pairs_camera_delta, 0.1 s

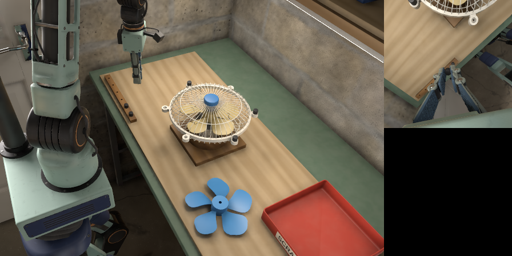R -184 -176 1186, -5 71 70, -3 70 -72, 14. Base. Camera 913, 5 -71 -70

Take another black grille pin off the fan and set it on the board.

position x=-38 y=-12 z=+39 rotation rx=+0.5 ry=-0.2 rz=+0.2 grip=-14 | base forward=+0 left=+0 turn_left=+0.0
